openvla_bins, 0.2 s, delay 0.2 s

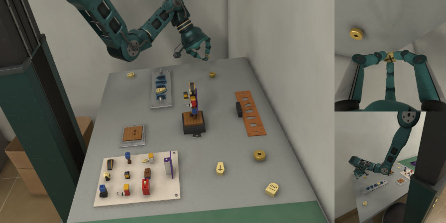R 150 -230 1249, 49 44 75, -24 -76 60, 19, tips 0 -18 152, 15 9 151, -15 9 152. Base. Camera 622, -12 -80 -58

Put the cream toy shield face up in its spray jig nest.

112 132 125 170 149 169 7 128 128 128 128 128 128 128 128 128 128 128 128
